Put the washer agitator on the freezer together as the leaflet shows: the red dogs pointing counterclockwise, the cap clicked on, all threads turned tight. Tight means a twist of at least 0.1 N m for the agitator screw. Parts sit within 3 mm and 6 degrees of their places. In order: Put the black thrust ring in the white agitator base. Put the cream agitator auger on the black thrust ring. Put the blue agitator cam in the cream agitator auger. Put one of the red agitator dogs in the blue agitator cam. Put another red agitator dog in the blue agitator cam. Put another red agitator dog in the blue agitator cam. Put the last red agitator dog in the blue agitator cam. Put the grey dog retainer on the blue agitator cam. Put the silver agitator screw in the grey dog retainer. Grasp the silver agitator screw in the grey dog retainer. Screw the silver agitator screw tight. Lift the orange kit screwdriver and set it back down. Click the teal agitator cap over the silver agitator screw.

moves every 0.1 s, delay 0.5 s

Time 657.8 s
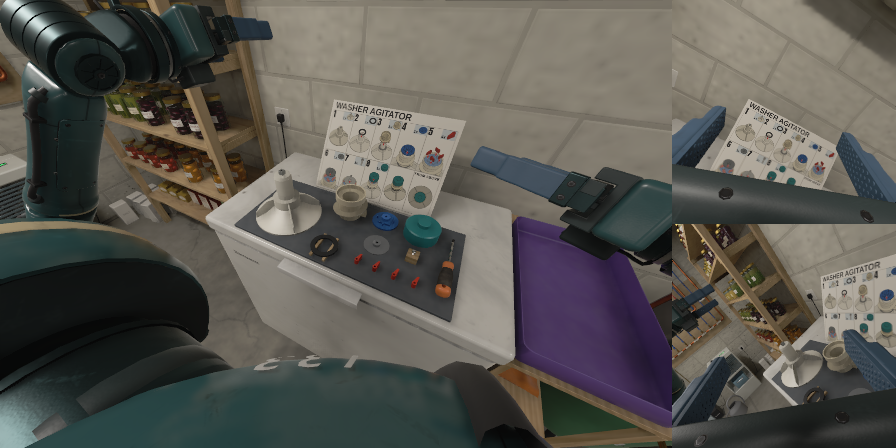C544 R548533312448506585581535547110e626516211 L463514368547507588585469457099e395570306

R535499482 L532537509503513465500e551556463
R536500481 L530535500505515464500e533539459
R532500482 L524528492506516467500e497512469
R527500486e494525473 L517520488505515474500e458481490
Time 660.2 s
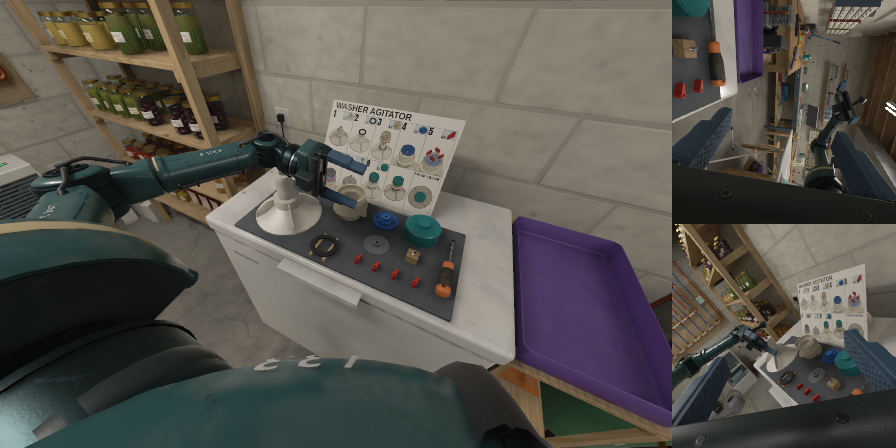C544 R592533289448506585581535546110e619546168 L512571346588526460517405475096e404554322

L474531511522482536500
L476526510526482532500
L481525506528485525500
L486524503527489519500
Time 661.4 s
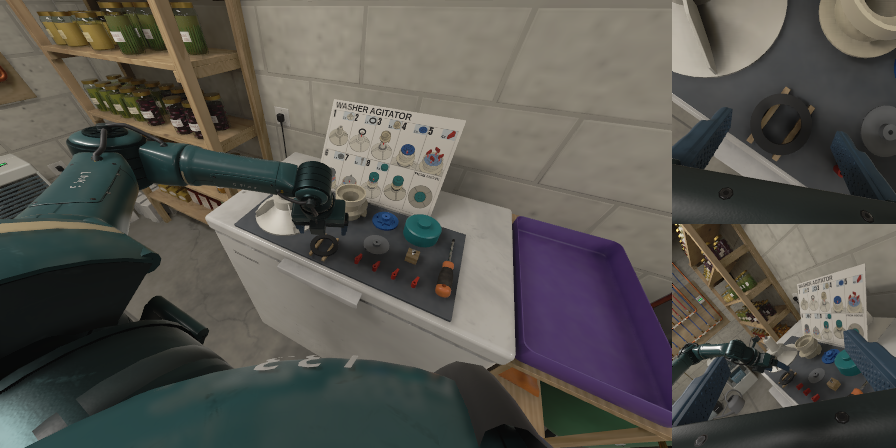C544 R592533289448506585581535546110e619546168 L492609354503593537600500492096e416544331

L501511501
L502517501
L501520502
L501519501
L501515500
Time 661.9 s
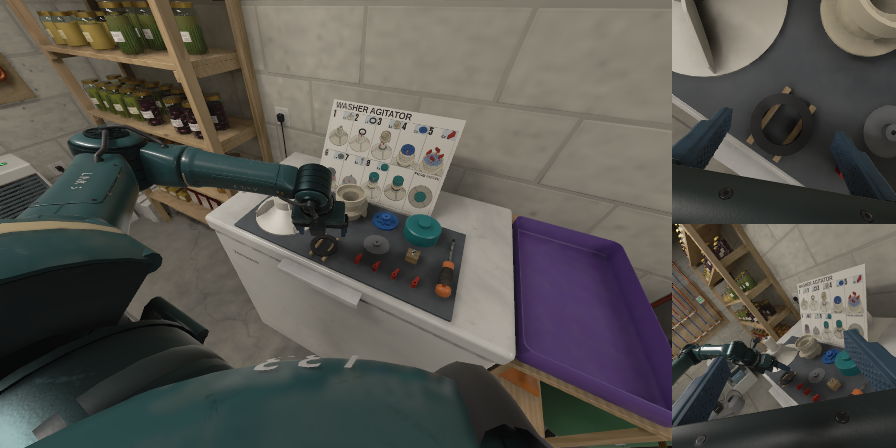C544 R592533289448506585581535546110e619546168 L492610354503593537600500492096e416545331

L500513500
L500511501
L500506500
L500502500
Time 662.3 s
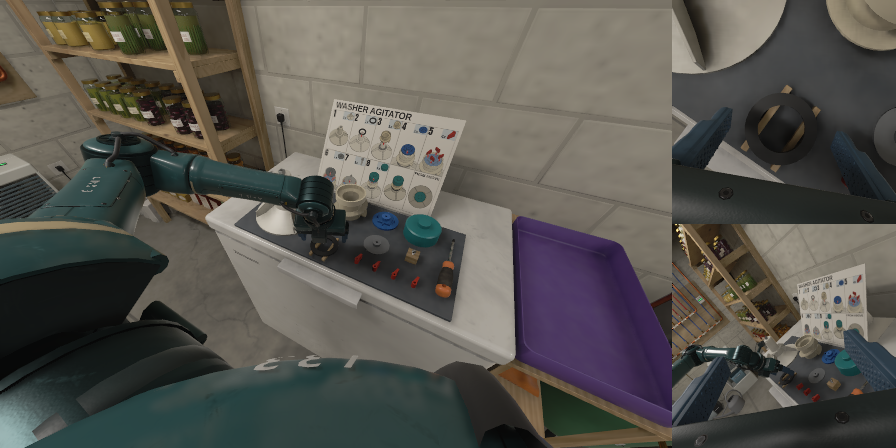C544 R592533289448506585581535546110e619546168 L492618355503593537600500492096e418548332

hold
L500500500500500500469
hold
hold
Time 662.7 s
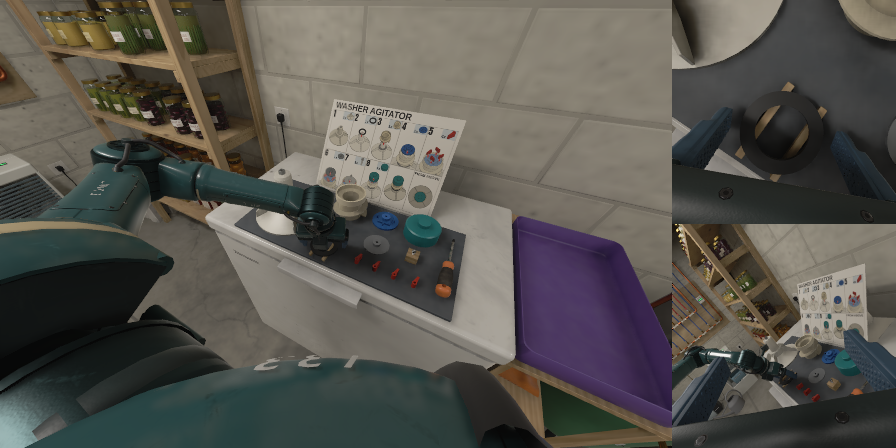C544 R592533289448506585581535546110e619546168 L492622355503593537600500492096e418550332

hold
hold
hold
hold
L500500500501500500492
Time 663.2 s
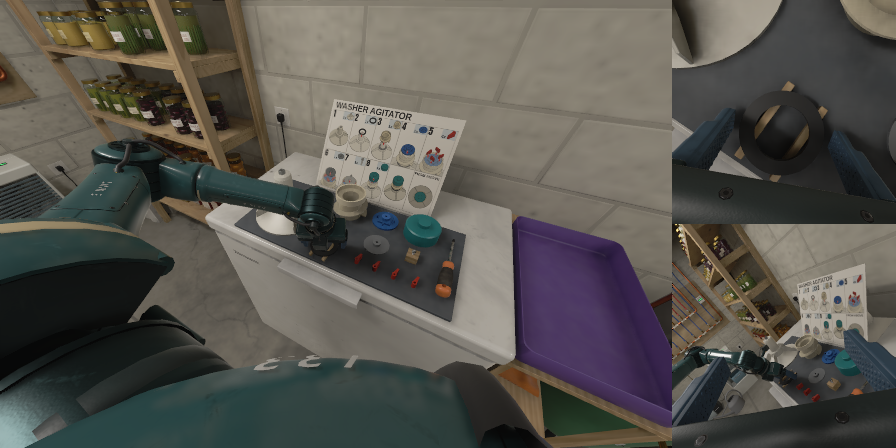C544 R592533289448506585581535546110e619546168 L492622355503593537600500492082e418550332

hold
hold
hold
hold
L499494500
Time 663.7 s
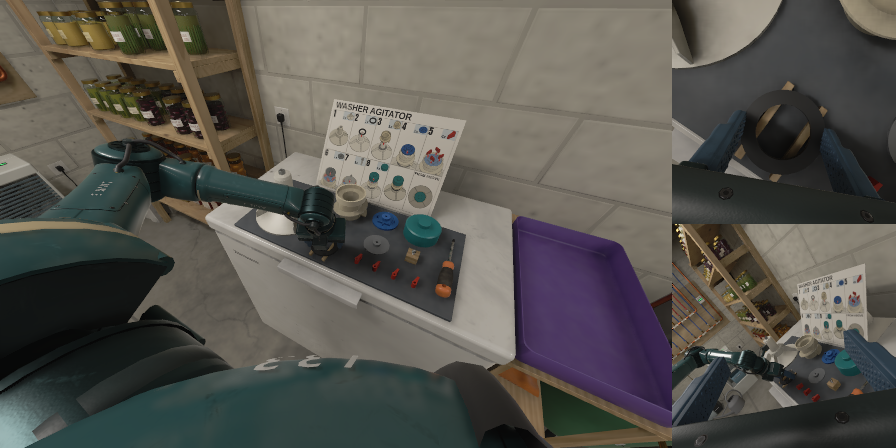C544 R592533289448506585581535546110e619546168 L492622355503593537600500492071e418550332

L499485501e497490500
L496472505
L493463509499500500500
L486459516
L481459522
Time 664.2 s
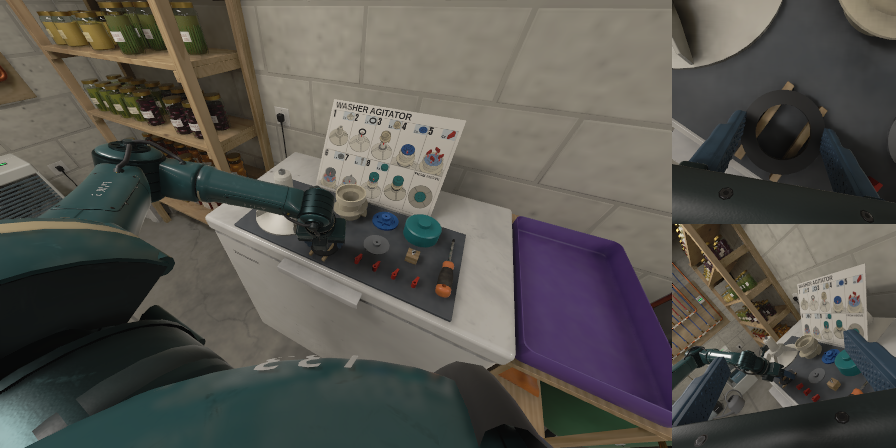C544 R592533289448506585581535546110e619546168 L492622355503593538600500492071e418550332

L478460526
L477461527
L477461527
L477462527
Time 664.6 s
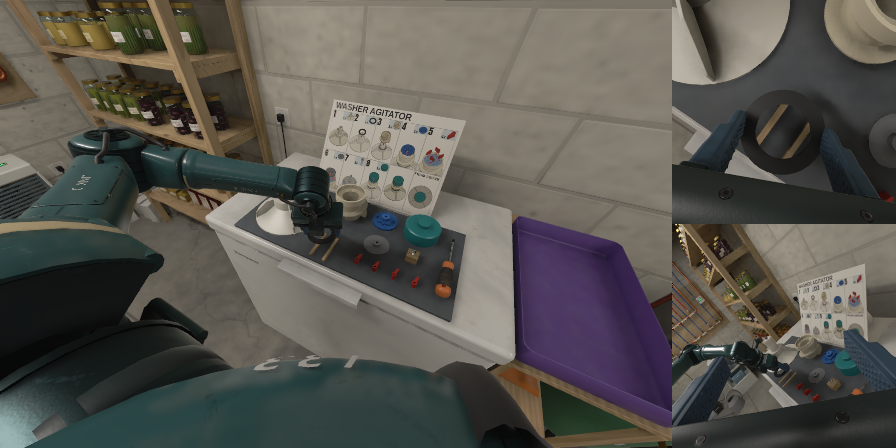C544 R592533289448506585581535546110e619546168 L490610358503593537600500492071e415545331

L475467531
L471475534e493492494
L470487534e494494495
L472496532
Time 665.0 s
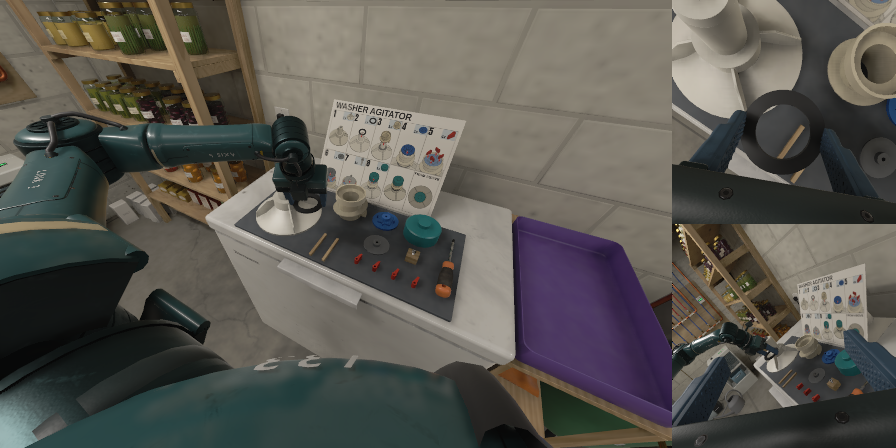C544 R592533289448506585581535546110e619546168 L481593368503593537600500492071e408540327

L479501525
L487501517
L494500508
hold
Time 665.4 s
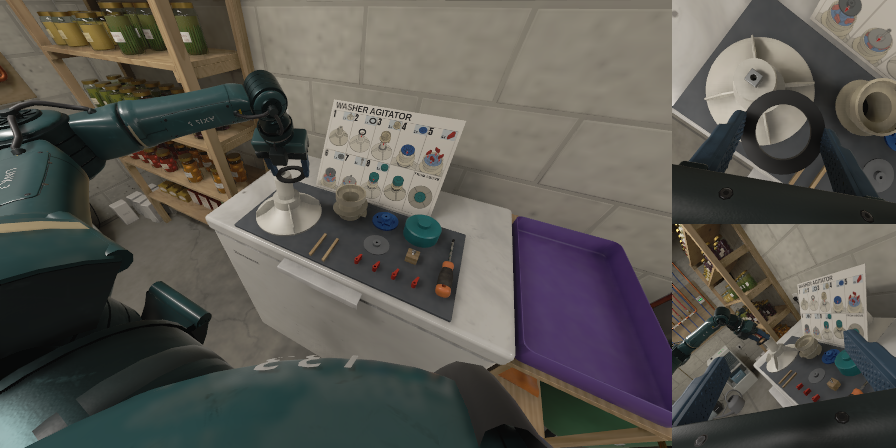C544 R592533289448506585581535546110e619546168 L469580384503593537600500492071e403536323

hold
L500500500
L500501500
L501506501500502500500
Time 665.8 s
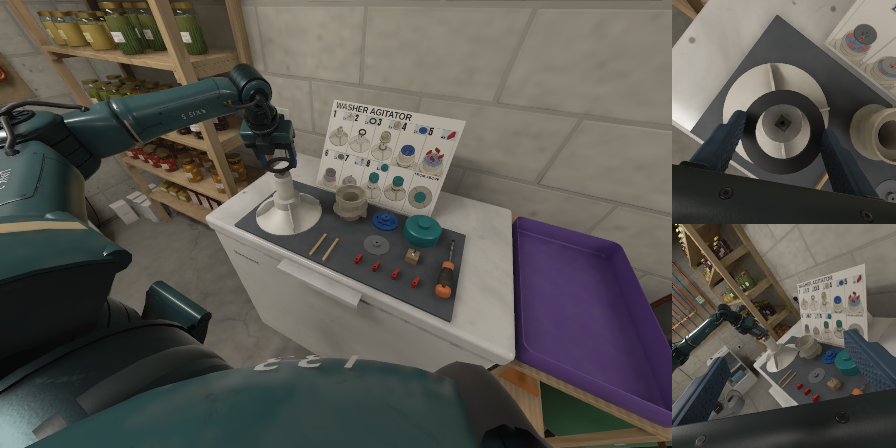C544 R592533289448506585581535546110e619546168 L462581391503593537600500492071e403536323

L502511502500503500500
L502515502500503500500
L502517502
L501517501
L500517500
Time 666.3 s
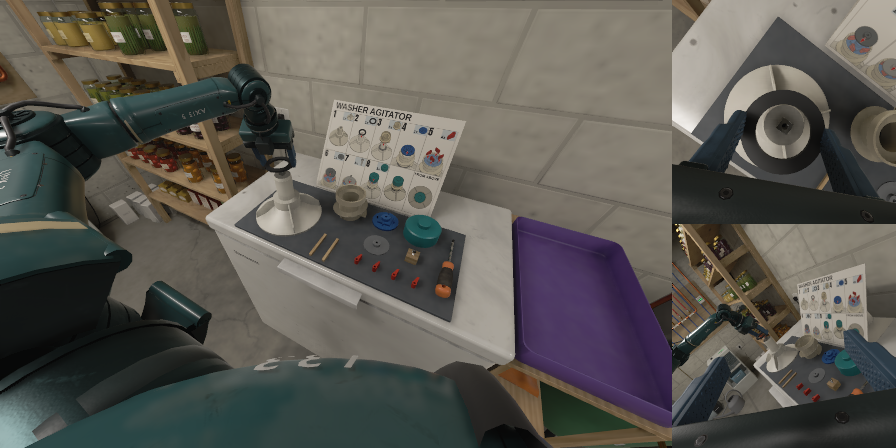C544 R592533289448506585581535546110e619546168 L462582392503593538600500491071e403536323

L500518500
L500521500
L500524500
L500527500
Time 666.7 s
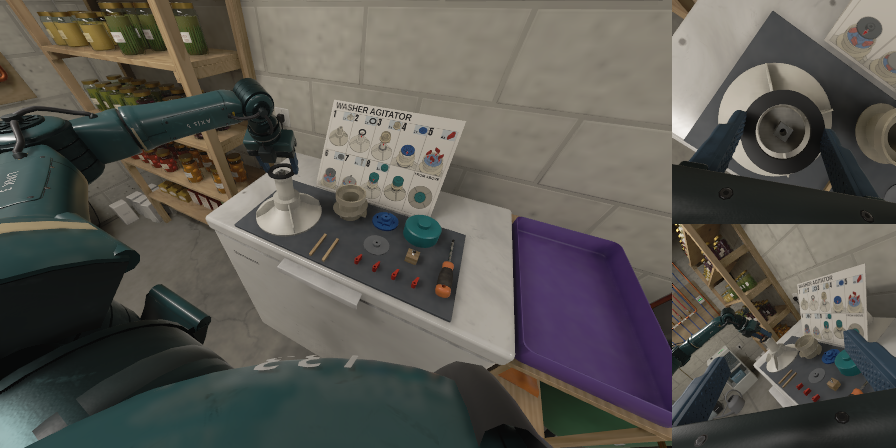C544 R592533289448506585581535546110e619546168 L463588392504593537599500488071e403538323

L500523500
L500517500
L500512500
L500509500
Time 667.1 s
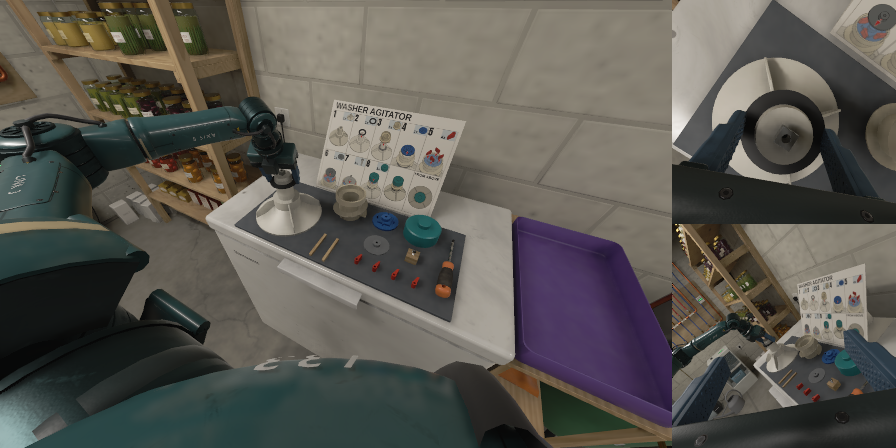C544 R592533289448506585581535546110e619546168 L463597392504593537599500488071e403540323

L500505500
hold
hold
L500500500500501500515
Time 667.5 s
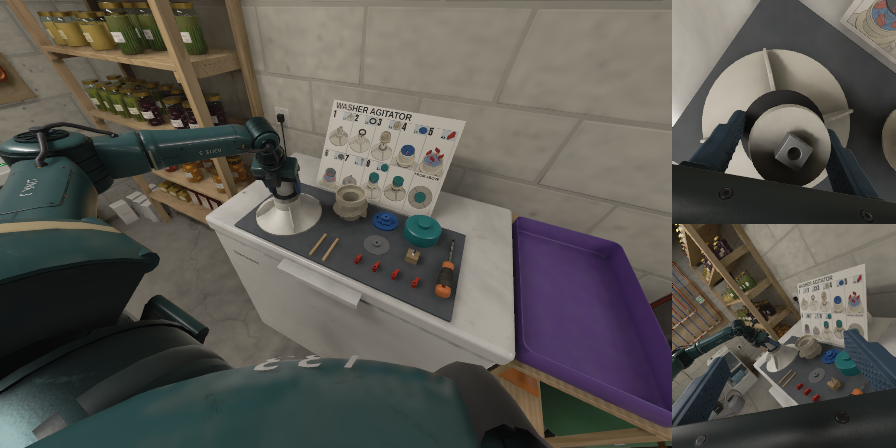C544 R592533289448506585581535546110e619546168 L463605392504593537599500488071e404543323

hold
L500500500500500500500
hold
L500499500
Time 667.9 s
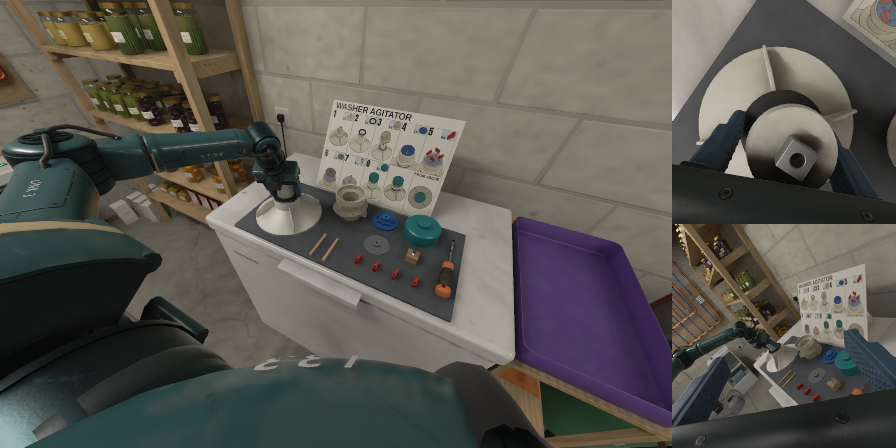C544 R592533289448506585581535546110e619546168 L463607392504593537599500488071e404543324

L500493500
L500485500
L500474500
Re500500499 L500463500e498488499
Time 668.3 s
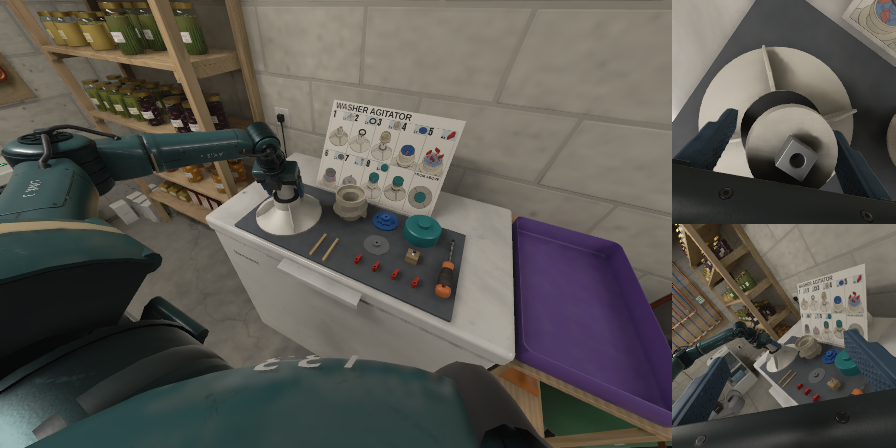C544 R592533289448506585581535546110e619546168 L463607392505593537599500488086e404543324

L502454500
L506453499
L521464499499502500500
L538478499499503500500
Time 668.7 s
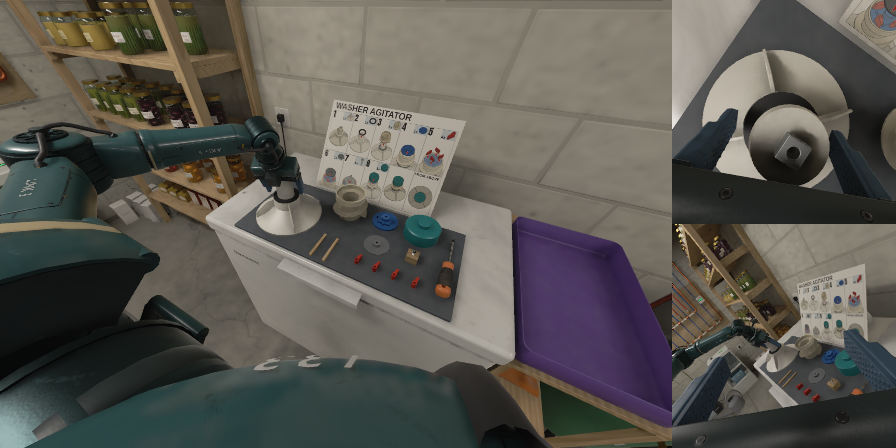C544 R592533289448506585581535546110e619546168 L463601392505593537599500488086e403542323

L548491499499504500500
L551500499500505500524
L551507499500505500500e535497518
L550512498500505500500
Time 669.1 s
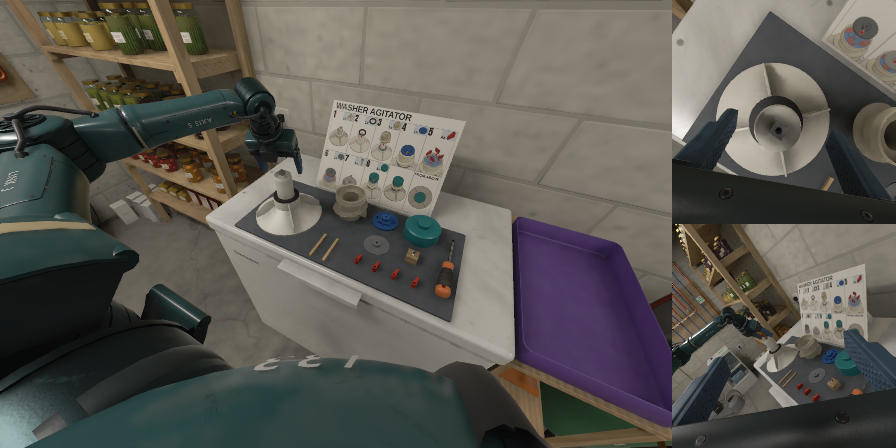C544 R592533289448506585581535546110e619546168 L467583392505593537599500487086e405537325

L547519498499504500500
L543527499499504500500
L536530500500504500500
L529530499
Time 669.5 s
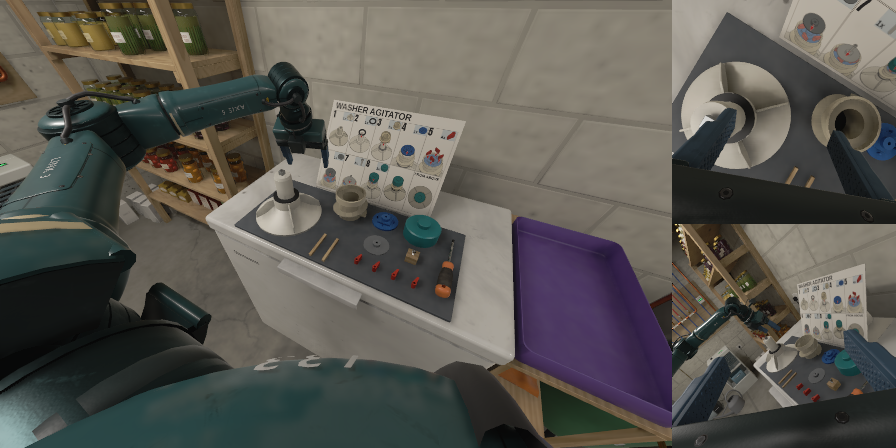C544 R592533289448506585581535546110e619546168 L487582392507593536598500480098e419535333

L520524499
L511517500
L505508500
hold
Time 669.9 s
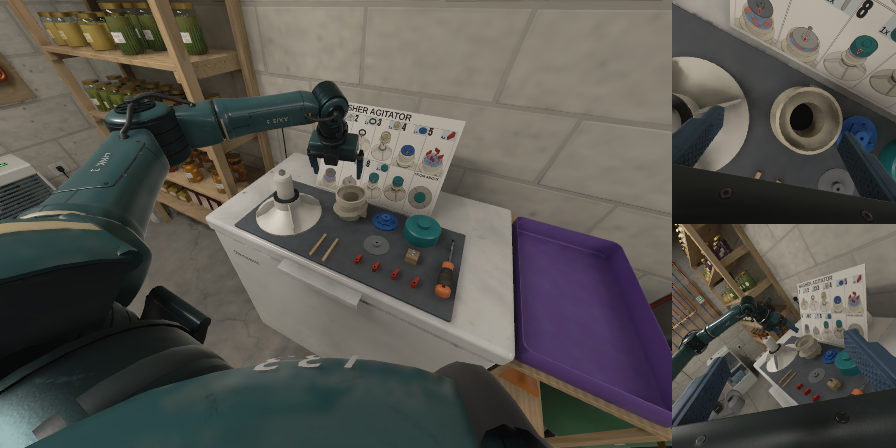C544 R592533289448506585581535546110e619546168 L505592391509593534597500474110e433538338

hold
hold
L500506501
L501512501
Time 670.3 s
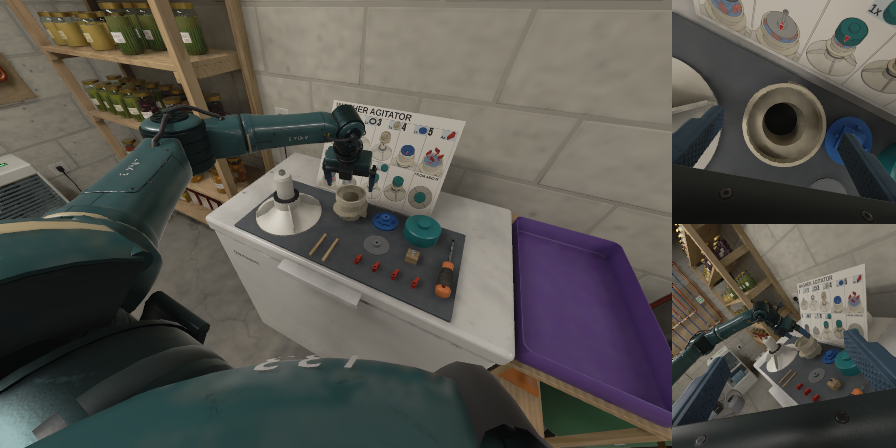C544 R592533289448506585581535546110e619546168 L511599390509593535597500474110e438542339

L502516500
L502515500
L501514500
L500511500
L500507500
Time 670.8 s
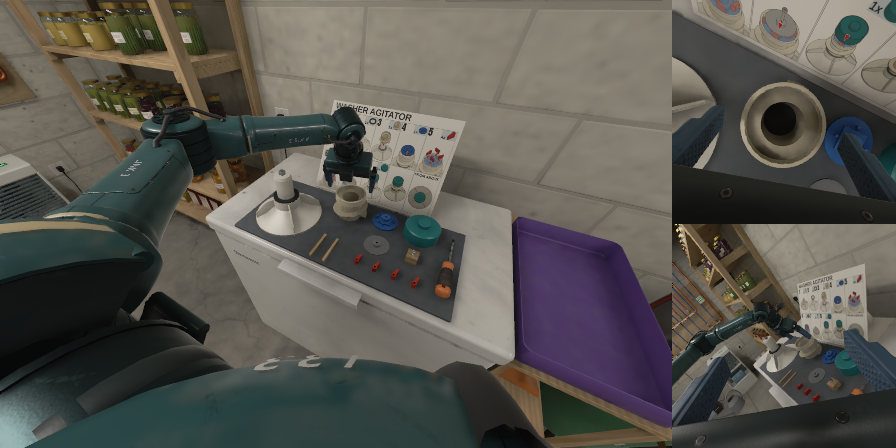C544 R592533289448506585581535546110e619546168 L511601391509593535596500474110e439543339

hold
hold
L500500500500500500472
hold
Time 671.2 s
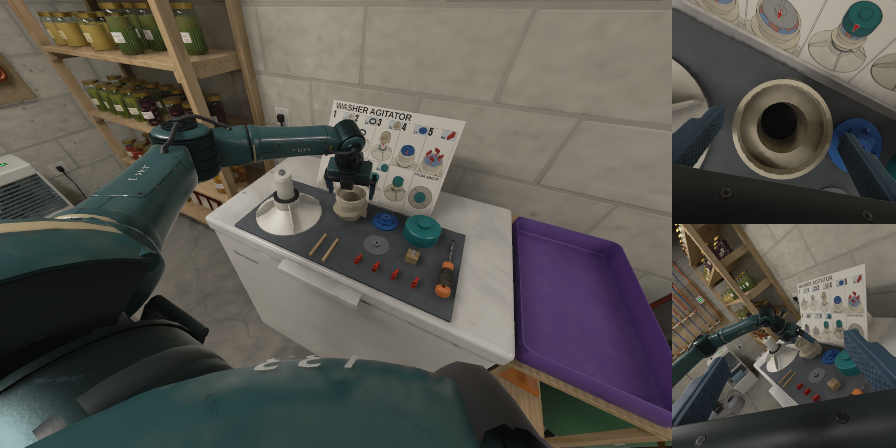C544 R592533289448506585581535546110e619546168 L512606391510593535596500474110e440545339

hold
hold
L500500500
hold
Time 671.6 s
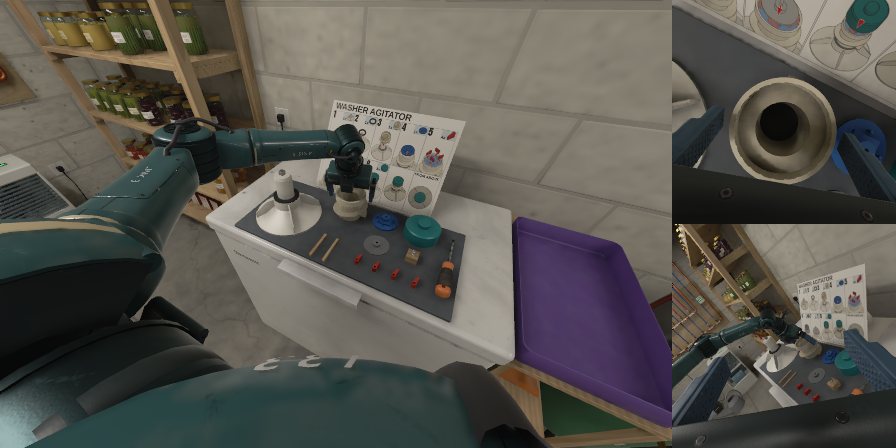C544 R592533289448506585581535546110e619546168 L512608391510593535596500474110e440546339

hold
hold
L500493500
L499484500
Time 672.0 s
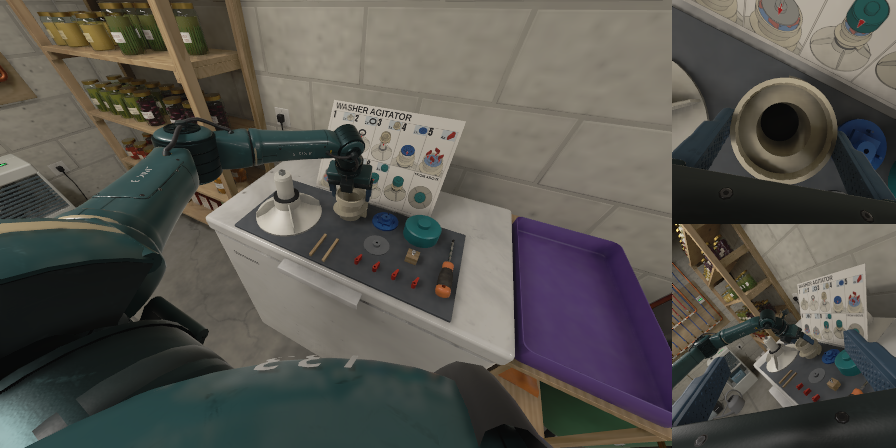C544 R592533289448506585581535546110e619546168 L512608391510593535596500474091e440546339

L497469500
L493459500
L484454500500501500500e483477496
L473456500
L464459500500501500500
L461461501
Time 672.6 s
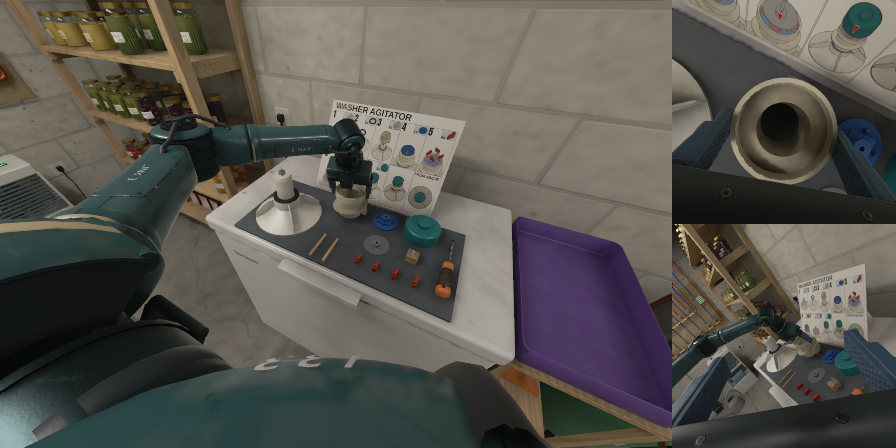C544 R592533289448506585581535546110e619546168 L511602391509593535596500474091e438543339

L460463501500501500500
L460465500
L456470500500501500500
L453476501
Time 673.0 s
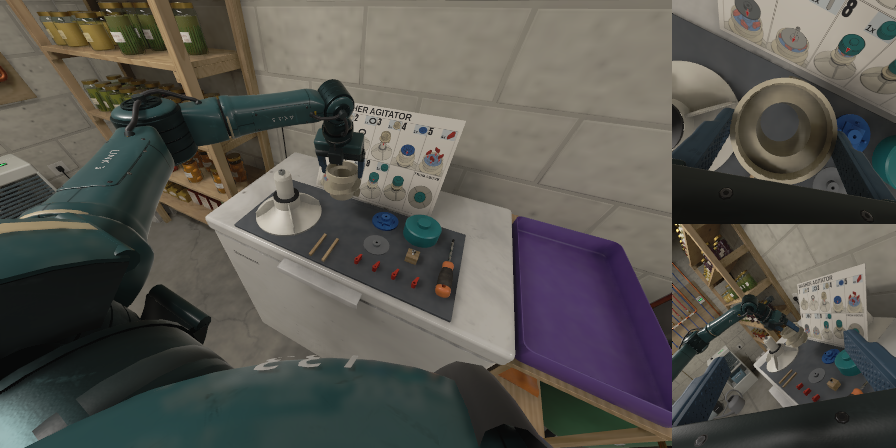C544 R592533289448506585581535546110e619546168 L501583391510593535596500472091e429535336

L452486501499501500500
L455495501
L465500501
L477501500
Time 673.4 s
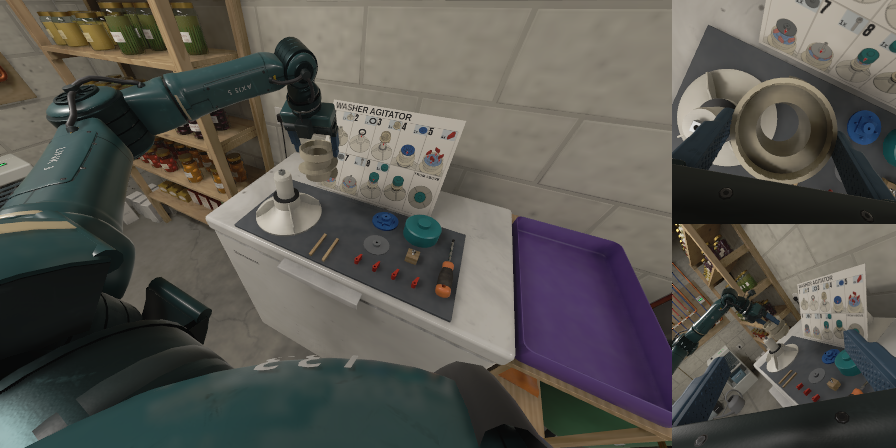C544 R592533289448506585581535546110e619546168 L484569391511593535596500471091e416531331

L490501500
L497500500
hold
hold
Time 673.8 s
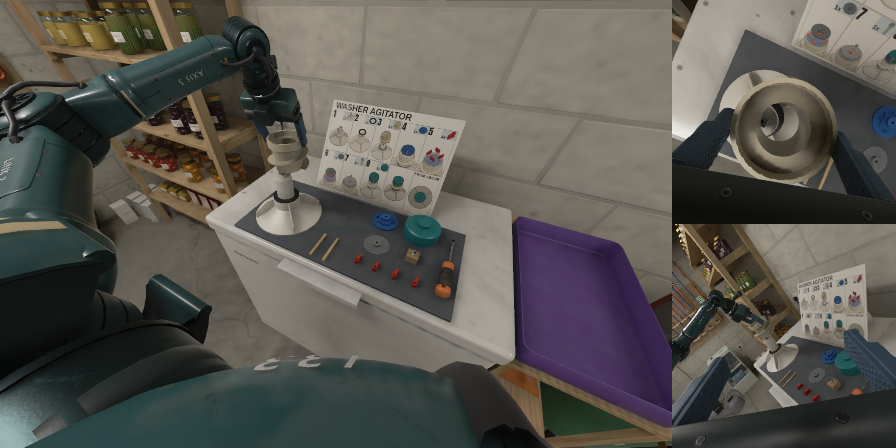C544 R592533289448506585581535546110e619546168 L467565392511593534595499470091e407532326

L500506500
L501512500501499500500
L500516500
L500516500
L500518500
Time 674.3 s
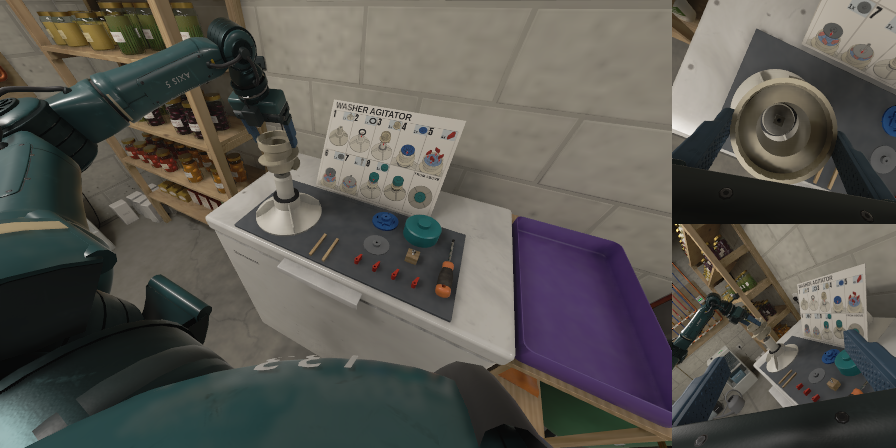C544 R592533289448506585581535546110e619546168 L463566392511593534595500470091e404533323

L500519500
L500523500
L500526500
L500525500
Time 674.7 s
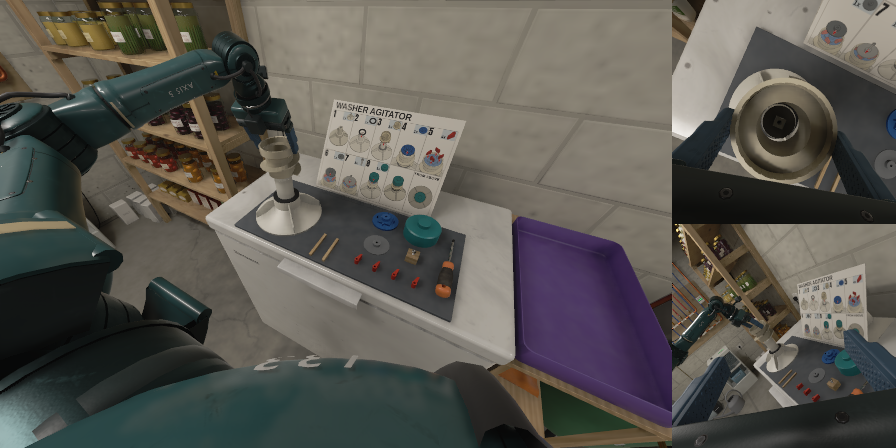C544 R592533289448506585581535546110e619546168 L463572392511593535596500471091e403535322

L500520500
L500514500e501500500
L500510500e500498500
hold
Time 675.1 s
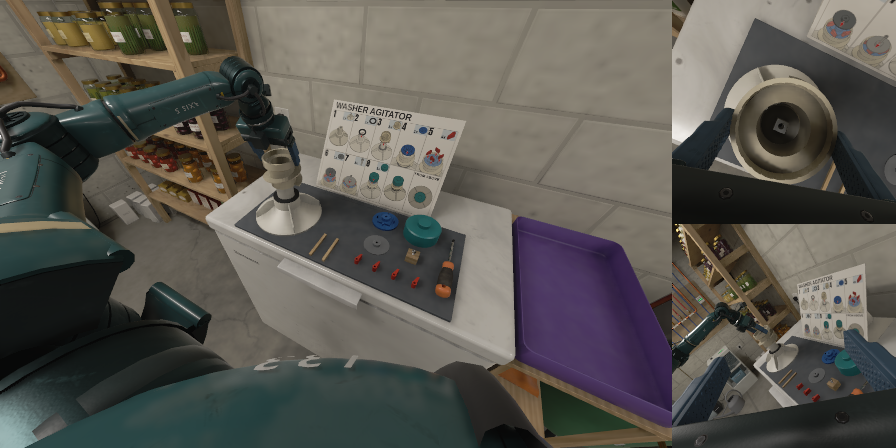C544 R592533289448506585581535546110e619546168 L463582392511593534596500471091e402537322

L500501500
L500500500
hold
L500500500500500500512
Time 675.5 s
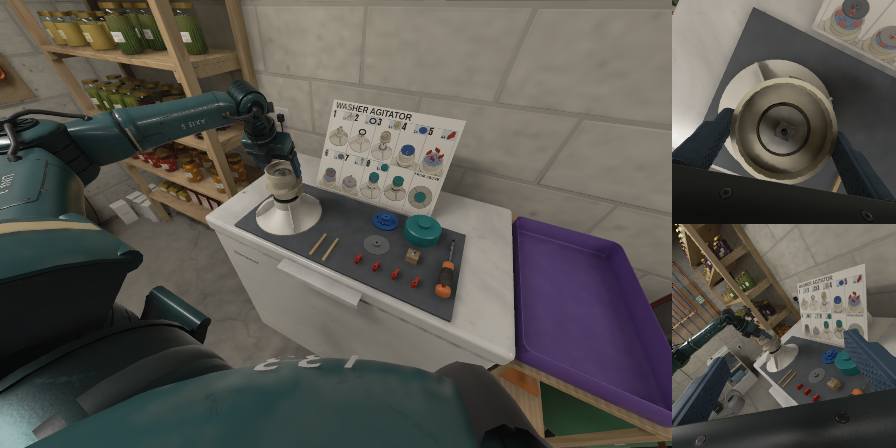C544 R592533289448506585581535546110e619546168 L463588392511593534596500471091e402538322

hold
hold
hold
L500499500
L500493500
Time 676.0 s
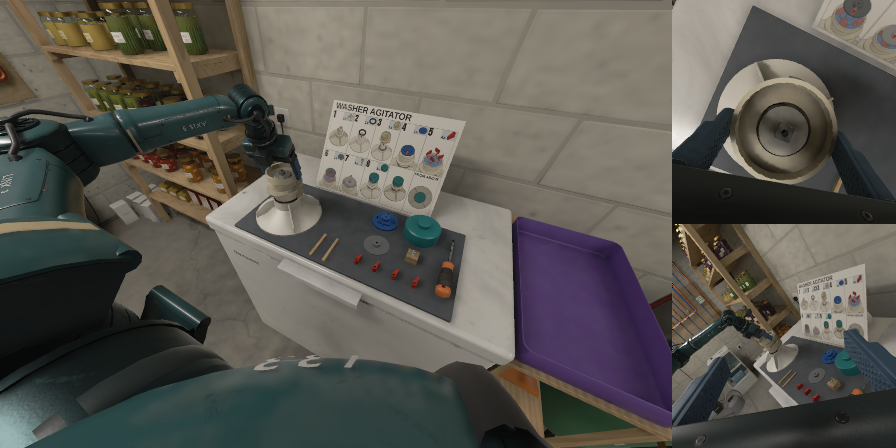C544 R592533289448506585581535546110e619546168 L463589392511593534596500471096e402538322

L502486499500499500500
L513482498500497500500
L527483496500494500500
L541489495499491501500
L549497494499489501460
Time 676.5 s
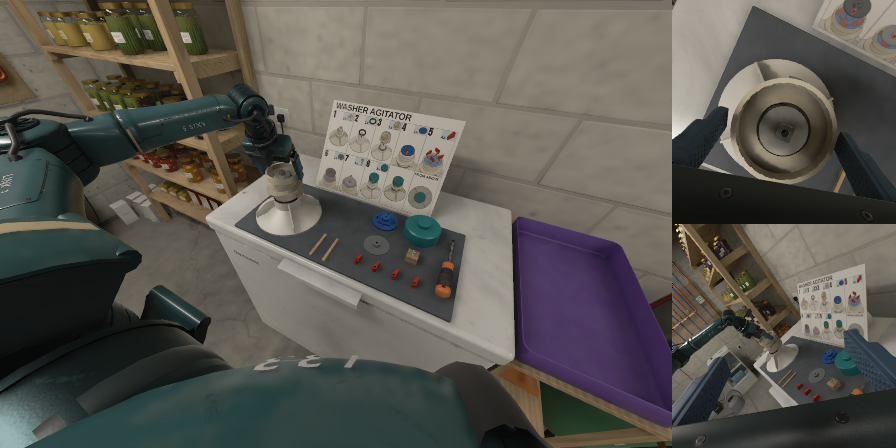C544 R592533289448506585581535546110e619546168 L463589392511593534596500471103e402538322

L552504494499489500460
L551509494500489500460
L549514493500488500460e544498518
L548519493499488500460
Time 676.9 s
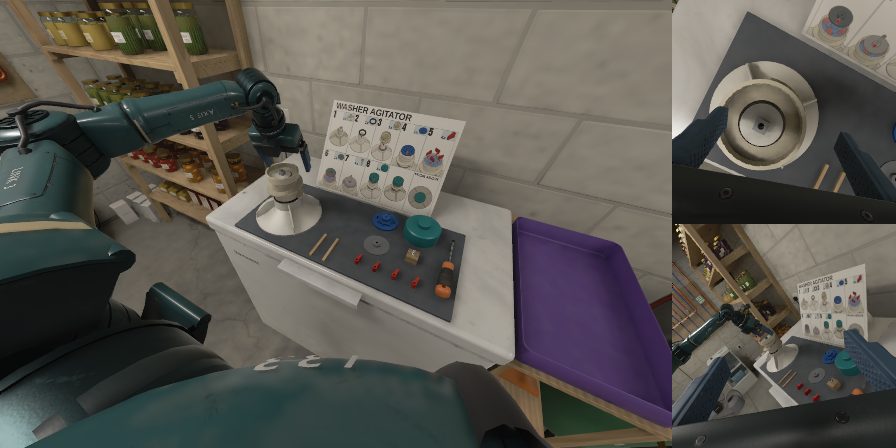C544 R592533289448506585581535546110e619546168 L473582391508593535598500479103e408536327

L548522494499489499465
L547524494500489499500
L546525494500489500500
L546525493500489500500
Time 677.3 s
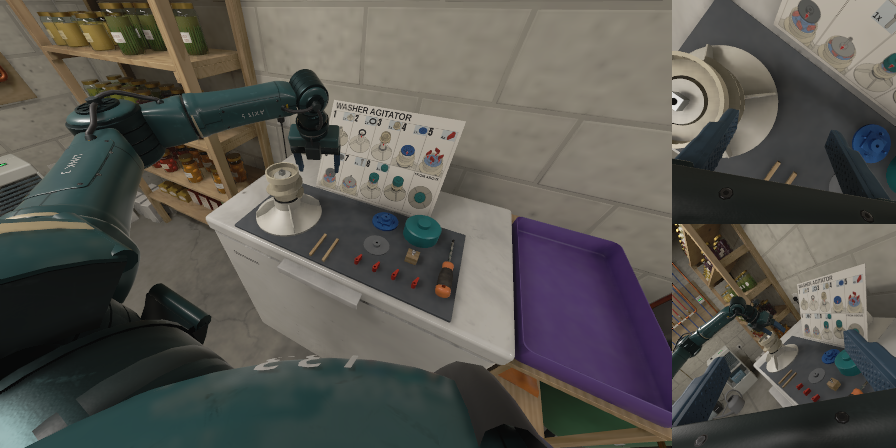C544 R592533289448506585581535546110e619546168 L494585388501594535600500496075e426535335

L546526493499489500500
L544526494499489499500
L540528495500491499500
L533529495500494500500
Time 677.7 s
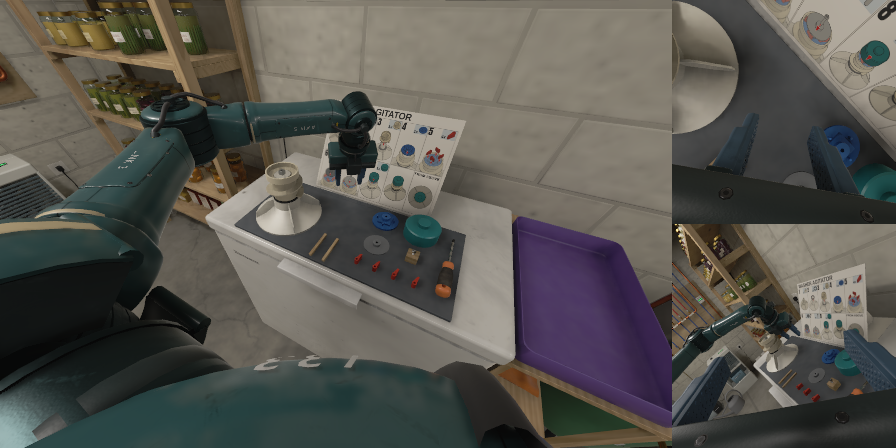C544 R592533289448506585581535546110e619546168 L514595385496594533599500512040e446538340

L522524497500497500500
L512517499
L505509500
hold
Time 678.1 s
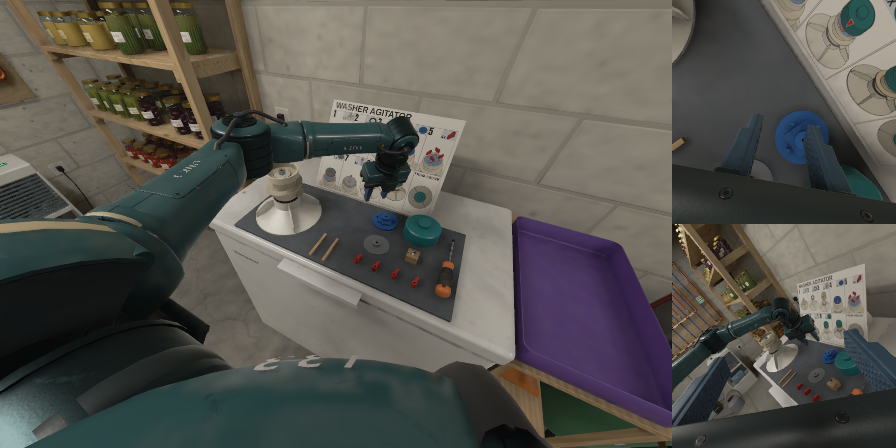C544 R592533289448506585581535546110e619546168 L532606382491595531596500528040e468545338

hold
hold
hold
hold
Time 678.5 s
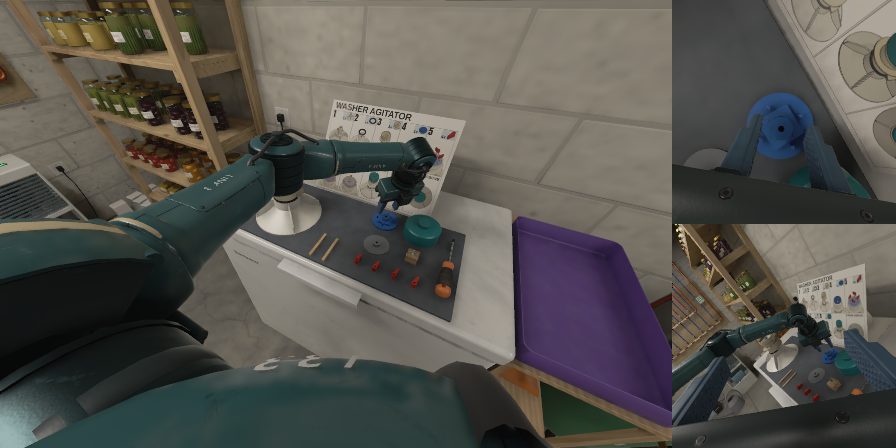C544 R592533289448506585581535546110e619546168 L539614381490595531595500530040e476549335

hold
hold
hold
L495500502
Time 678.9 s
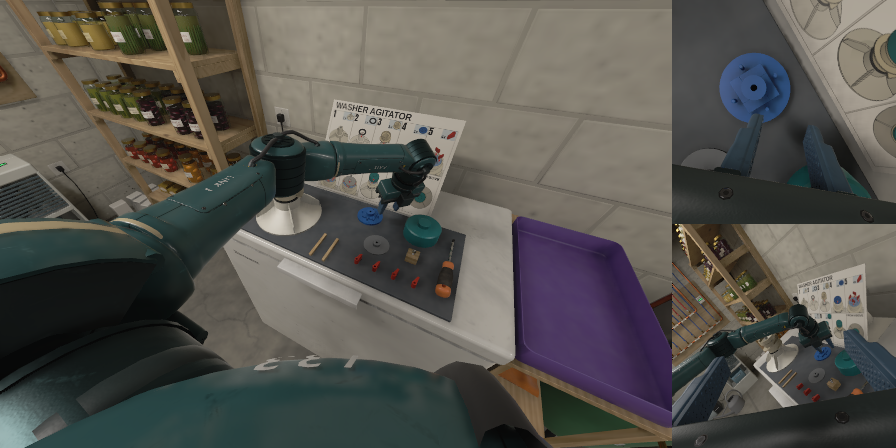C544 R592533289448506585581535546110e619546168 L539614381490595531595500530040e476549335

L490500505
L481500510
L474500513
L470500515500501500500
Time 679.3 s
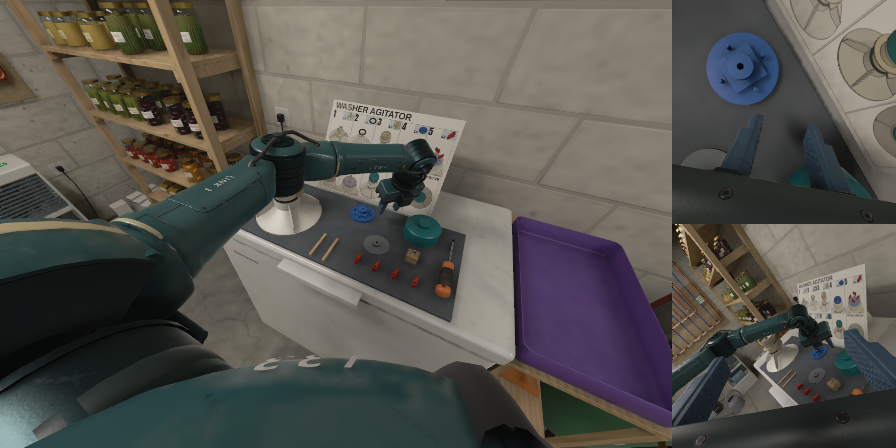C544 R592533289448506585581535546110e619546168 L539614381490595531595500530040e476549335

L472500514
L478500511
L486500507
L493501503
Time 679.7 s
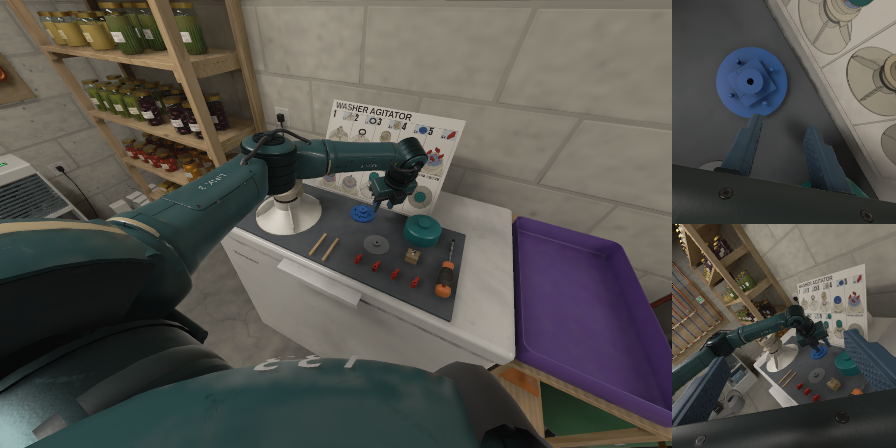C544 R592533289448506585581535546110e619546168 L532614385490595531595500530040e469549337

hold
hold
hold
L500504500
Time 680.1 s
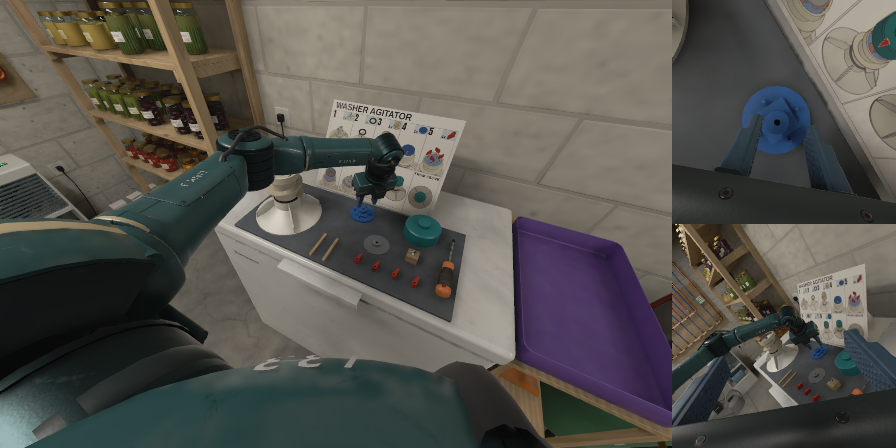C544 R592533289448506585581535546110e619546168 L522614390491595531596500529040e462548339

L500508500
L500512500
L500512500
L500511500
L500509500
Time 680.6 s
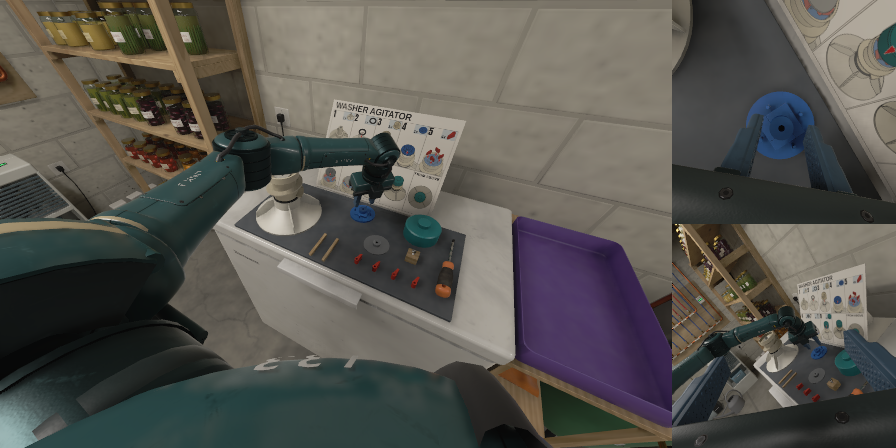C544 R592533289448506585581535546110e619546168 L522615390490595531596500529040e461549339

hold
hold
hold
L500500500501500500477
